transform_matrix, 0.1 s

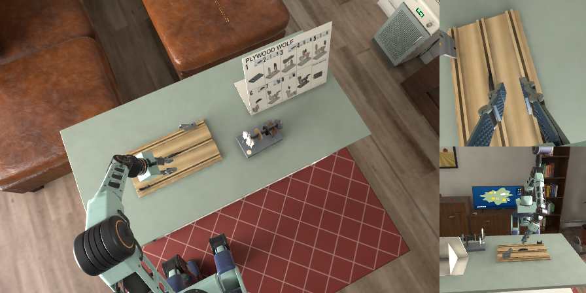R 550 -96 81, 1 -46 -89, -100 -1 0, 30. Base. Camera 270 -198 1153, 24 -11 -96, -43 -90 0
matrix: 0.004 -1.000 0.006 0.550 -0.888 -0.006 -0.460 -0.096 0.460 -0.003 -0.888 0.081; gripper: 0.030
base: 0.000 0.000 0.000

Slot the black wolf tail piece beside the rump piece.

matrix: 0.003 -1.000 0.006 0.579 -0.888 -0.006 -0.460 -0.096 0.460 -0.004 -0.888 0.077
